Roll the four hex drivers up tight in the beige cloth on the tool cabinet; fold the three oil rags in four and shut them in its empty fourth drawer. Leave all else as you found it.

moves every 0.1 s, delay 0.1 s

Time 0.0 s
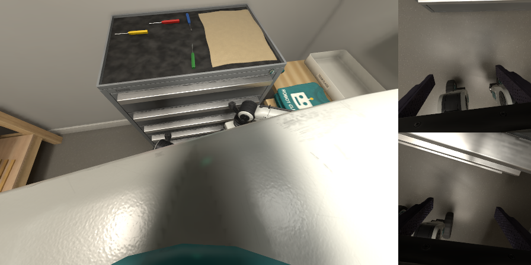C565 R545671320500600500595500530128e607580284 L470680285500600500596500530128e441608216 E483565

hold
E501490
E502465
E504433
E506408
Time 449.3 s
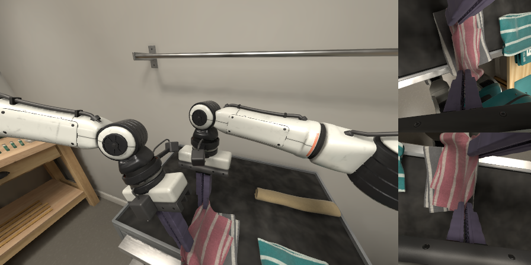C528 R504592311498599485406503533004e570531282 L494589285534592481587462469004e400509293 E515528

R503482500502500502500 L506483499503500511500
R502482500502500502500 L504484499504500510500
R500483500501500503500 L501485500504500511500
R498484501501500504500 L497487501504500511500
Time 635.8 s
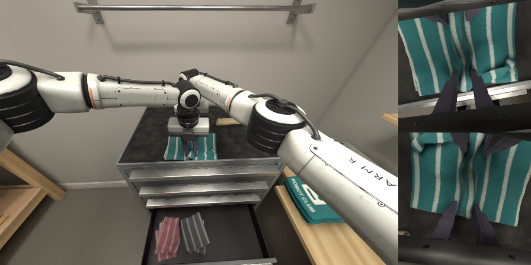C540 R492605368500600509400500501033e535539300 L492605339500600510600500499025e429522295 E497540

hold
hold
R500503500500500500497
R500503500500500500493 L500505500500500501493
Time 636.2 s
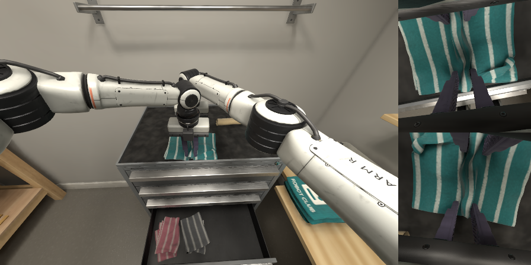C540 R492605368500600509400500501027e535539300 L492605339500600510600500499025e429522295 E497540

Le503498500
hold
R500503501500500500497
hold
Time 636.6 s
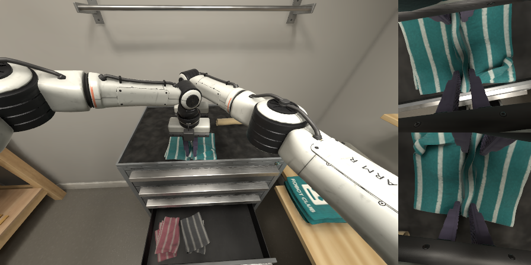C540 R492605368500600509400500501017e535539300 L492605339500600510600501499018e430521294 E497540

hold
R500503501500500500494 L498505500500500500493
hold
hold
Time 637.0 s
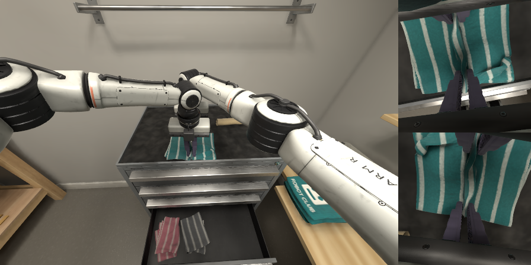C540 R492605368500600510400500501011e535539300 L492605339500599510600500499012e429521294 E497540

hold
R501503501500500500496 L498506500499500501496
hold
hold
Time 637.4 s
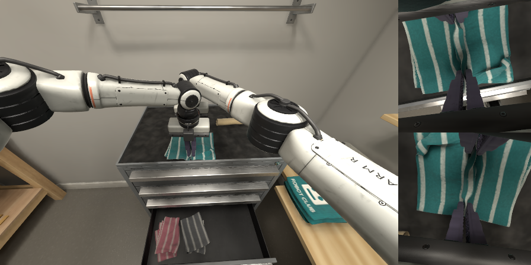C540 R492605368500600510400500501006e536539300 L492605339500599510600500499007e429521295 E497540

hold
R501503501500500500497 L498505500500500500497
hold
hold
